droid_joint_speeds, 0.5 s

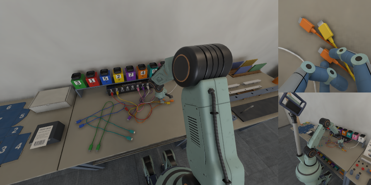R joints 2 28 104 -38 41 -65, 472 -117 24, 2 -41 -91, -5 91 -41, 26, tips 0 28 102, 15 9 147, -15 9 147. Torso joints 146. Base. Camera 60 192 644, 64 -16 -75, -24 -97 0

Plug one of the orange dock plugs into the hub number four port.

[-0.01, 0.01, -0.03, -0.02, -0.04, -0.12, 0.82, 0.000, 0.000, 0.000, -0.004, -0.001, 0.000, 0.000, 0.000, 0.000, 0.000, 0.000, 0.000, 0.000]
